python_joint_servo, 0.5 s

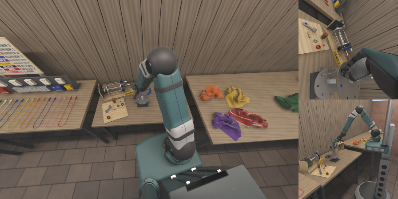R joints -11 33 120 -14 -22, 590 107 237, 16 -20 -97, 87 48 5, 2, tips 16 35 124, 16 58 126, 7 45 63. Torso joints 704. Camera 10 154 926, 56 -15 -82, -26 -96 0
arm.servo_j([-0.197, 0.569, 2.090, -0.250, -0.387])
arm.gripper.move(0.002)
arm.move_thumb(0.016, 0.035, 0.124)
arm.move_index(0.016, 0.058, 0.126)
arm.move_middle(0.007, 0.045, 0.063)
torso.move(0.704)

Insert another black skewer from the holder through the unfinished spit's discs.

arm.servo_j([-0.197, 0.572, 2.089, -0.253, -0.387])
arm.gripper.move(0.013)
arm.move_thumb(0.016, 0.027, 0.124)
arm.move_index(0.016, 0.066, 0.126)
arm.move_middle(0.007, 0.044, 0.067)
